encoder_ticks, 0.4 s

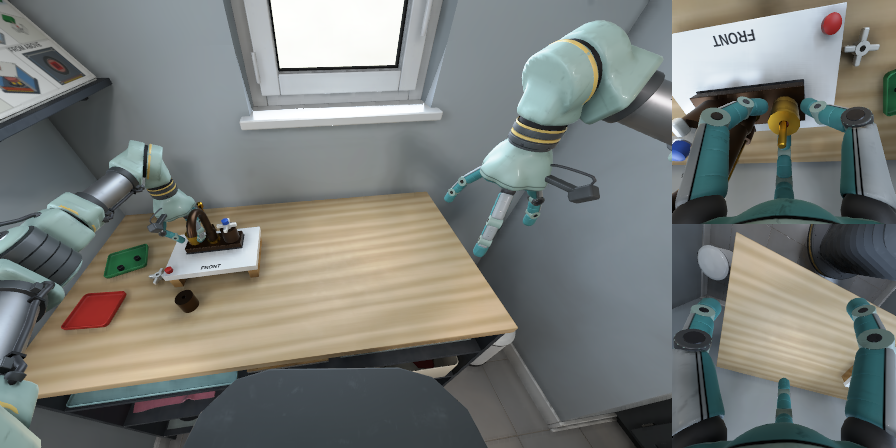R joints 105 54 -83 110 -123 133 100, 439 -282 321, 0 0 -100, 0 100 0, 142, tips 0 -82 147, 71 41 147, -71 41 147. L joints 74 42 -66 56 -142 114 94, 606 410 117, 0 -4 -100, -51 86 -4, 43, tips 0 30 146, 25 -15 146, -26 -14 146. Torso joints 427. Base. Camera 110 -1 627, 72 -1 -69, -1 -100 0
3248,2661,1106,3297,646,3559,3182,142,0,-82,147,71,41,147,-71,41,147,2892,2530,1294,2687,428,3344,3119,43,0,30,146,25,-15,146,-26,-14,146,427,0,0,2048

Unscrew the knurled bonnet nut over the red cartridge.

3248,2661,1106,3297,646,3559,3182,142,0,-82,147,71,41,147,-71,41,147,2923,2539,1222,2684,503,3299,2690,40,0,27,146,23,-13,146,-23,-14,146,427,0,0,2048
